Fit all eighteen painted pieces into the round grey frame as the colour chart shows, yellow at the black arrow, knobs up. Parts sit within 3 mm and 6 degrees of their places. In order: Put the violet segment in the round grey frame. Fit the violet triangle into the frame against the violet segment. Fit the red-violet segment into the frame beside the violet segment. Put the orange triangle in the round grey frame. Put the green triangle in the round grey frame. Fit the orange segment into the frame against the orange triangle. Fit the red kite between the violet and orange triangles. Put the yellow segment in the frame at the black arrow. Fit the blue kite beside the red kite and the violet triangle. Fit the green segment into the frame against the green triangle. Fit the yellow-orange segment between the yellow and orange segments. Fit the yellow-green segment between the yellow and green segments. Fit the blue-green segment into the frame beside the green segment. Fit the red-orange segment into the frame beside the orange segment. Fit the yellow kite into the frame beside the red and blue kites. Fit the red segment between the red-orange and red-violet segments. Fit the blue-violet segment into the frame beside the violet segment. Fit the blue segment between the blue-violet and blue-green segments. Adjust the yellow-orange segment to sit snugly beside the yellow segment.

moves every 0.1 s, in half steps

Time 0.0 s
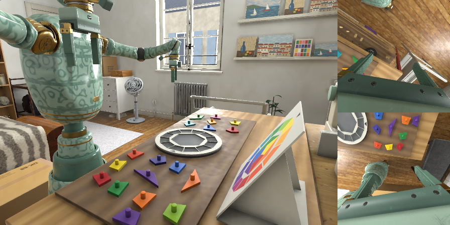C515 R444503392500600500485500401110e376467372 L508536580500600501516500599110e450493621

hold
B501500499
B504500496
R500500500 L500500500 B508500491
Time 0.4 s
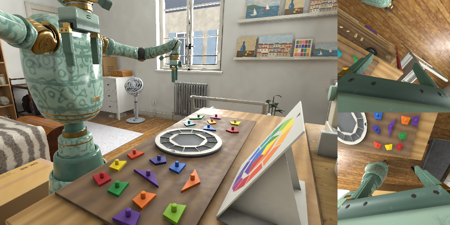C515 R444503391500600500484500401110e376467372 L509536578500600500516500599110e451493621

B512500487
B516501483
B519501479
B521500476
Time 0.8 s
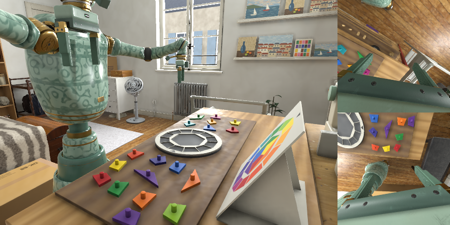C515 R444503386500600500479500402110e376467371 L520536570500600500522500598110e463493616

B524500473
B526500472
B528500470
B528500469
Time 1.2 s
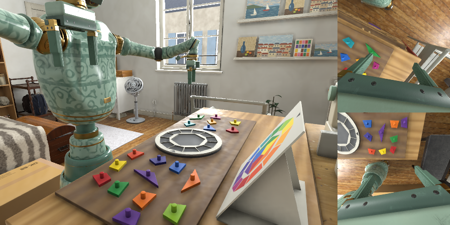C515 R445503378500600500470500405110e375467369 L536536554500600501530500595110e482493606

B528500469
B528501470
B527501471
B525500472
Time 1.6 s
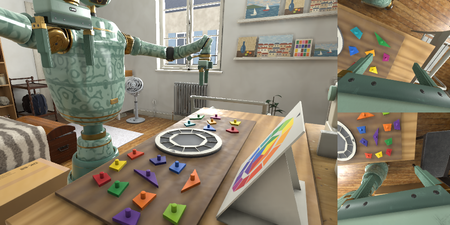C515 R444503370500600500462500408110e374467367 L551537538500600501539500592110e502493593

B522500475
B520500478
B517500482
B513500486
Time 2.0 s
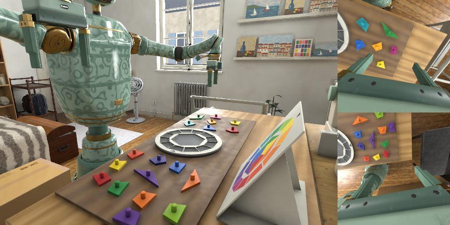C515 R443503364500600500456500410110e373467366 L560537525500600501544499590110e515493583

B509501490
B505501494
hold
hold
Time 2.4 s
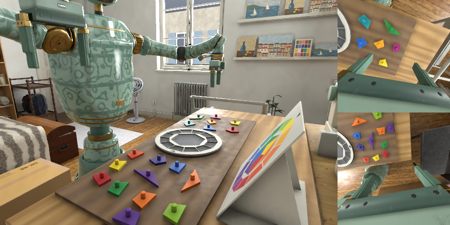C515 R443503363500600500455500411110e372467365 L562536522500600501546500589110e519493580

hold
hold
hold
R500508500e505518497 L500510500e502498502
R500526500e507544493 L500526500e505506505
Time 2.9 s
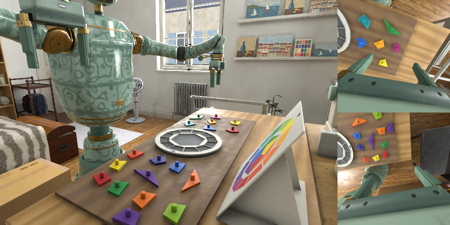C515 R443504363500600500455500411110e373468365 L562537522500600501545500589110e519493580

R500544498e507562493 L500542500e507518507
R500550498e507566493 L500552500500500502500e507526507
R500544500e507560493 L500546502e507528505
R498536500e505552495 L498536502e507528505
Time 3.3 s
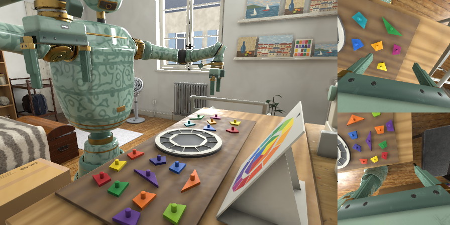C515 R443514363500600500455500411110e374482364 L562548522499600501545500589110e521498581

R498534502e505550495 L498532500e507528505
R498528502e507550495 L498526500e507526505
R496512501e507536495 L498512500e505514505
L500500502500500498500
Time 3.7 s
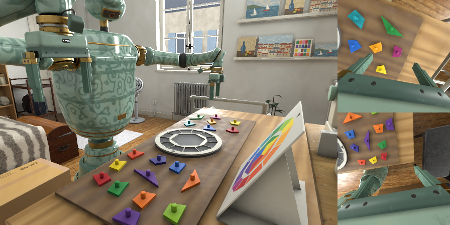C515 R443520363500600500455500411110e375491363 L562553522499600501546500589110e522503583

hold
hold
hold
hold
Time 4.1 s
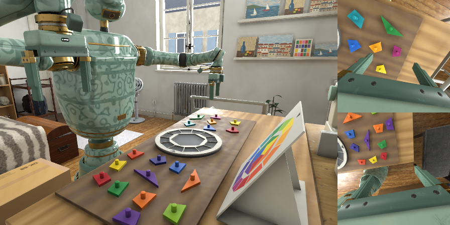C515 R443519363500600500455500411110e375491363 L562553522500600501545499589110e522503583

R500500500
hold
hold
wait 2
Re502506498 Le502504500
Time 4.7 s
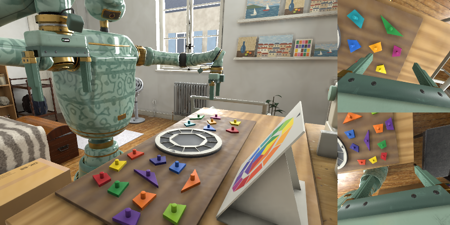C515 R443519363500600500455500411110e375492363 L562553522500600501545499589110e522503583

hold
hold
Re502506498 Le502504500
hold
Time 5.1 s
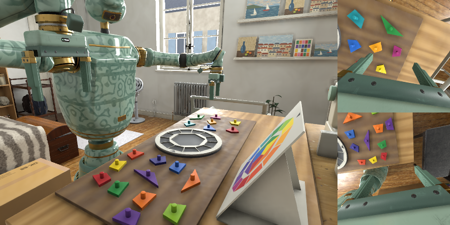C515 R442519363500600500455500411110e375493363 L562553522500600501545499589110e522504583

hold
Re502504498 Le502502500
hold
hold
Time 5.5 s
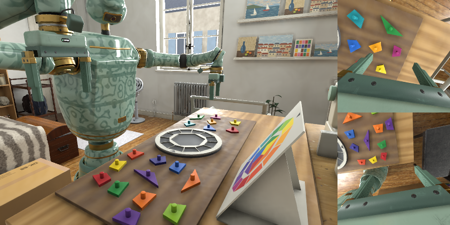C515 R443519363500600500455500411110e376494362 L562553522500600501546499589110e523505583

Re500498500 Le502506500
R500500502
Re500498500 Le502506500
Re498494502 Le502504500
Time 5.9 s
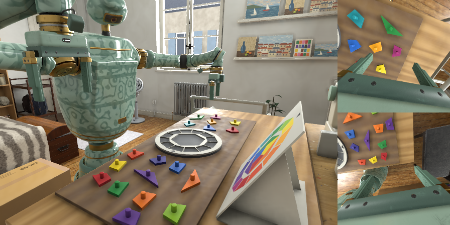C515 R443519363500600500455500411110e376493362 L562553522500600501545499589110e523506583

hold
Re498496502 Le502502500
hold
R500500500e500498502 Le502504500
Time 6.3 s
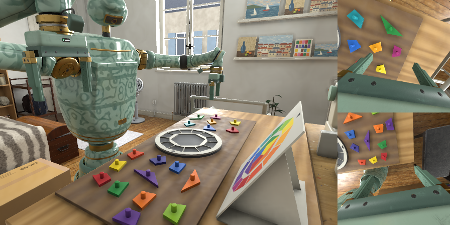C515 R443519363500600500455500411110e375493363 L562553522500600501546499589110e523506583

Re500496502
hold
hold
hold
hold
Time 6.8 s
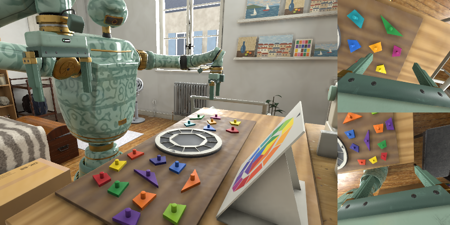C515 R443519363500600500455500411110e375492363 L562552522500600501545499589110e523507583

R504504499500502500460 L500506502500500500460
R511514494500504500460 L502514502500500500460
R527536482500508500460 L507536505500500500460
R544558471500512500462e526502490 L511558508498500500462
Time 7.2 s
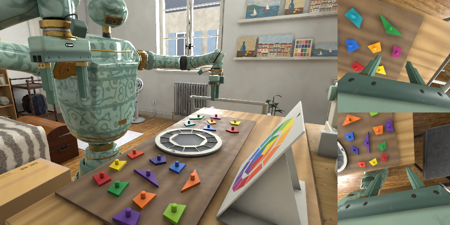C515 R446523362500600500452500412053e377491362 L563556523500600501545499589059e523508583

R557578463500516500500 L513576508
R564590459498518498500 L514578511
R566596457498520498500 L509558508
R569600455498520498500 L503532505
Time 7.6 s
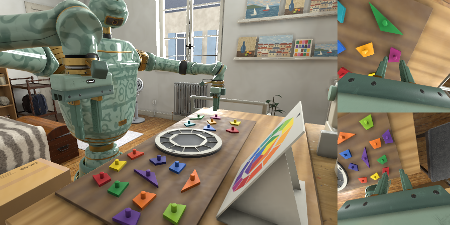C515 R459542353499600501441500419032e387491360 L565572525500600500545500589032e522515584

R569602455498520498500 L502512500
R566602457498518498500
R560594462498516498500
R551580466498514498500
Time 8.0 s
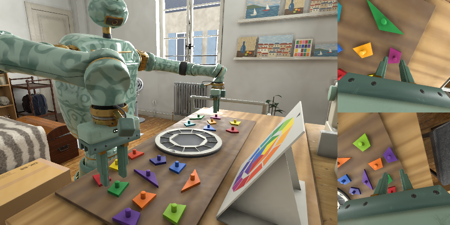C515 R473563344498600501431500428032e404493358 L565573525500600500545500589032e522516584

R534552478497510495500
R518526489499506496500
R505508497498502498500
R500502500
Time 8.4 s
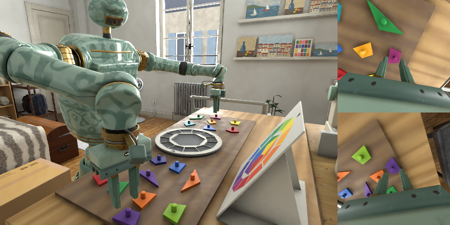C515 R478571341500600500427500431032e411496359 L565573525500600500545500589032e522516584

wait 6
R498498500
hold
hold
hold
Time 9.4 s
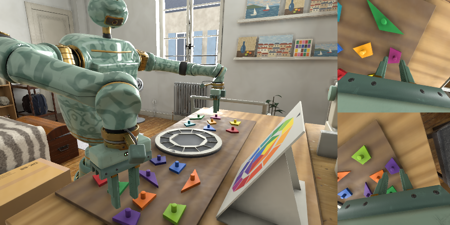C515 R478571341500600500427500431032e410496359 L565573525500600500545500589032e522516584

R502512500
R504524501
R504532501
R502530500
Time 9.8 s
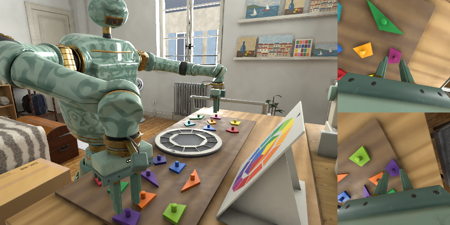C515 R479575341500600500427500431032e412498359 L565573525500600500545500589032e522516584

R500522500
R500512500
R500504500
hold
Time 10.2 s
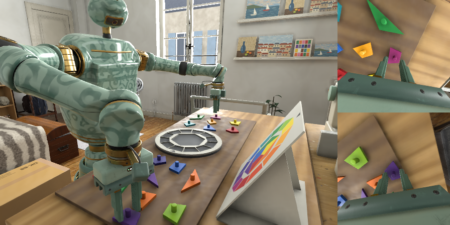C515 R479579341500600500427500431032e413499359 L565573525500600500545500589032e522516584

R498500502
hold
R500500500500500500468
R500498500
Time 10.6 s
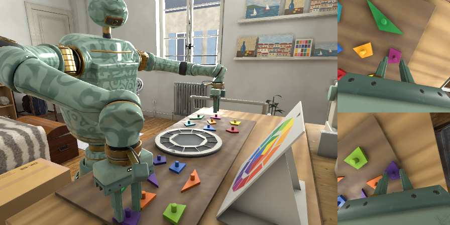C515 R479579341500600500427500431017e413499359 L565573525500600500545500589032e522516584

hold
hold
hold
R500486500
R500472502
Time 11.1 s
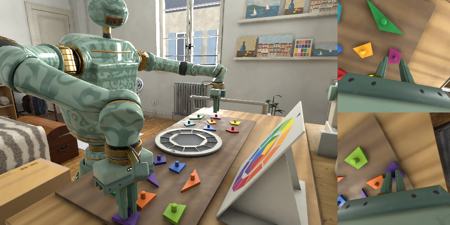C515 R479578341500600500427500431011e413499359 L565573525500600500545500589032e522516584

R501458506500498500500e494478501
R504450513500492500500e496474501
R516454537500472500500
R529466568500450500500
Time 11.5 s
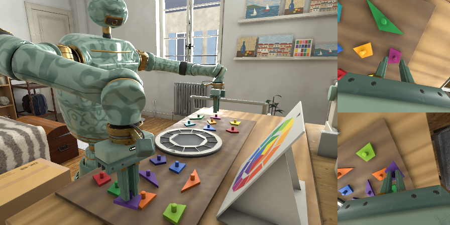C515 R481569345500600500434500425011e412494359 L565573525500600500545500589032e522516584

R543482599500430500500
R554492621502414502500
R556498630502406502500
R556500632502404500500e571496521
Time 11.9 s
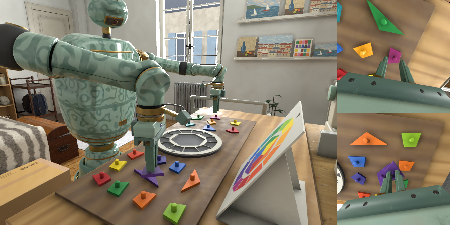C515 R491566369499600499489499401011e421493361 L565573525500600500545500589032e522516584

R556500634502404498500
R558498634500404498500
R558500632500404500500
R558500632502404500500
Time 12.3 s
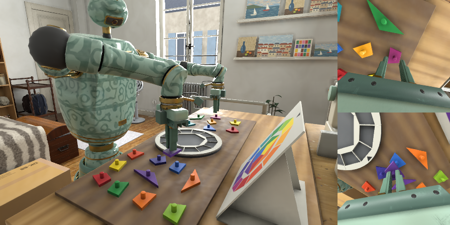C515 R504566397500600499557500418011e440494368 L565573525500600500545500589032e522516584

R558498632502406498500
R556498634500406498500
R556500632500406498500
R558500632500404500500
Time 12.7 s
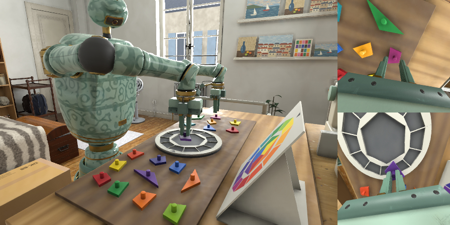C515 R516566426500600500597500475011e459499383 L565573525500600500545500589032e522516584

R558500632500404500500
R556500632502406498500
R550500619502416498500
R542502597500432498500
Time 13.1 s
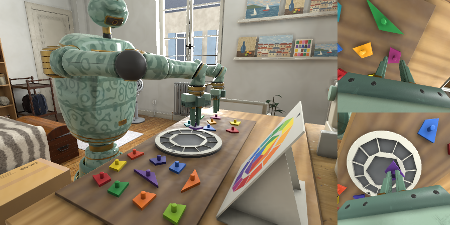C515 R528567453499600500590501543011e473505405 L565573525500600500545500589032e522516584

R528506562500456498500
R515508529500478498500
R507506507501492496500
R502504502500498498500
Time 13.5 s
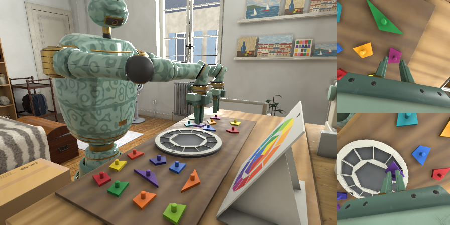C515 R532568462500600500579500562011e477508415 L565573525500600500545500589032e522516584

R500502500
hold
hold
hold
hold
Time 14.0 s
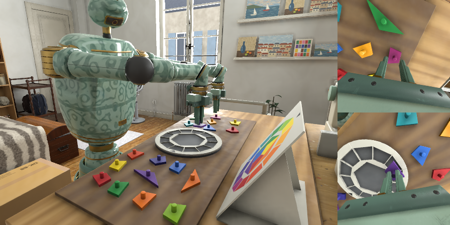C515 R532568462500600500579500562011e477508415 L565573525500600500545500589032e522516584

R496500501e498494498
R493504505e498494498
R491508505
R493514505
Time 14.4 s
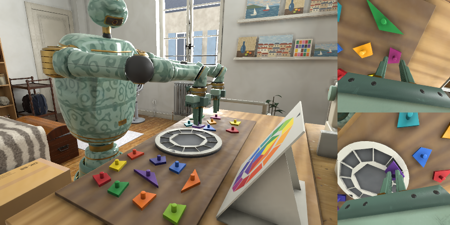C515 R531570463500600500579500562011e477508415 L565573525500600500545500589032e522516584

R495524503
R498534502
R498528500
R498516500
